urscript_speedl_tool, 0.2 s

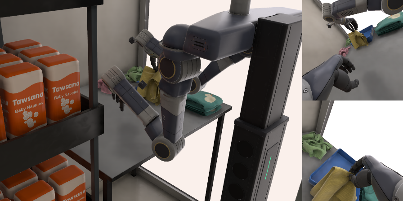R 66 617 1626, 7 99 9, 61 -11 78, 0, tips 15 44 122, 21 57 125, 4 58 125, -13 53 121, -28 55 109. L -79 638 1262, 1 98 21, -8 21 -98, 31, tips 15 -24 124, 21 -70 125, 4 -70 125, -13 -70 122, -28 -72 110. Base. Camera 1560, 2 44 90, 100 -6 0

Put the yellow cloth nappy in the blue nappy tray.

speedl(in_tool([-0.010, 0.101, 0.072, 0.13, 0.00, 0.22]), a=5) # right
rq_move(255) # right
set_thumb([0.000, 0.000, 0.000]) # right
set_index([0.000, 0.000, 0.000]) # right
set_middle([0.000, 0.000, 0.000]) # right
set_ring([0.000, 0.000, 0.000]) # right
set_little([0.000, 0.000, 0.000]) # right
speedl(in_tool([0.000, 0.000, 0.000, 0.00, 0.00, 0.00]), a=5) # left
rq_move(173) # left
set_thumb([0.000, 0.000, 0.000]) # left
set_index([0.000, 0.000, 0.000]) # left
set_middle([0.000, 0.000, 0.000]) # left
set_ring([0.000, 0.000, 0.000]) # left
set_little([0.000, 0.000, 0.000]) # left
set_base([0.000, 0.000, 0.00])
